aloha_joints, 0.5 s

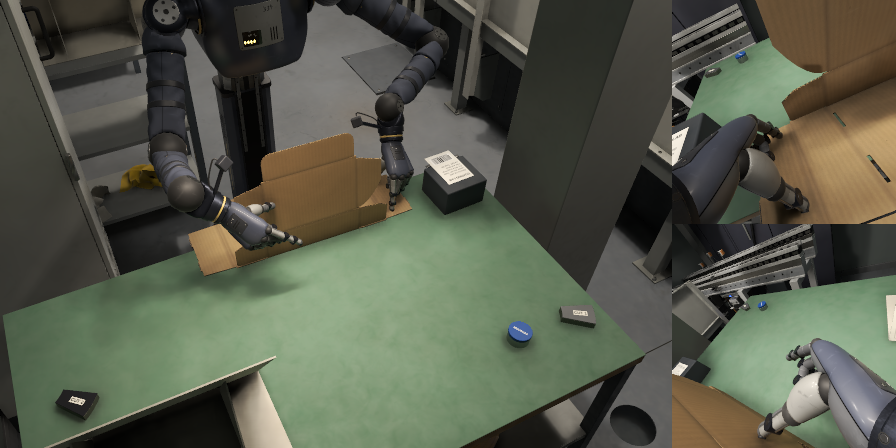R joints 43 17 -3 72 65 -85 21, 640 -163 160, -24 79 -56, 97 16 -18, 67, tips 16 -8 124, 15 103 125, 6 43 74, -10 40 66, -21 39 60. L joints 40 50 -62 112 31 -57 69, 517 157 15, 0 -28 -96, -100 -2 0, 63, tips 16 6 125, 15 -99 126, 6 -44 74, -10 -40 66, -21 -39 60. Torso joints 762. Base. Camera 1567 -478 1150, -63 30 -71, 43 90 0
[0.691, 0.876, -1.086, 1.960, 0.543, -1.000, 1.206, 0.65, 0.016, 0.006, 0.125, 0.015, -0.099, 0.126, 0.006, -0.044, 0.074, -0.010, -0.040, 0.066, -0.021, -0.039, 0.060, 0.743, 0.305, -0.054, 1.258, 1.139, -1.478, 0.372, 0.69, 0.016, -0.008, 0.124, 0.015, 0.103, 0.125, 0.006, 0.043, 0.074, -0.010, 0.040, 0.066, -0.021, 0.039, 0.060, 0.762, 0.000, 0.000, 0.000]

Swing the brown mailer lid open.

[0.683, 0.864, -1.097, 1.934, 0.544, -0.993, 1.201, 0.66, 0.014, 0.006, 0.125, 0.014, -0.103, 0.125, 0.006, -0.044, 0.074, -0.010, -0.041, 0.067, -0.021, -0.039, 0.059, 0.457, 0.390, -0.072, 1.712, 1.112, -1.470, 0.363, 0.72, 0.015, -0.011, 0.123, 0.015, 0.103, 0.125, 0.006, 0.043, 0.075, -0.010, 0.040, 0.067, -0.021, 0.039, 0.060, 0.762, 0.000, 0.000, 0.000]
